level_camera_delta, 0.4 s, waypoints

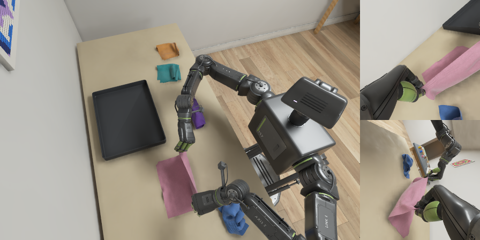R 15 942 417, -35 85 -40, 45 -22 -87, 0, tips 13 40 125, 22 49 125, 4 47 126, -13 47 122, -27 49 110. L 82 937 181, -5 100 4, 98 4 20, 0, tips 15 -39 125, 20 -50 125, 3 -47 125, -13 -47 122, -28 -49 109. Base. Camera 1835, 0 85 52, 100 0 0

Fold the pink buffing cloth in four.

R458505488499508480501t503520492i498489496m501495497r500500500l500500500 L457506486504500481500t503480492i499512496m501505497l500500500 B500500500
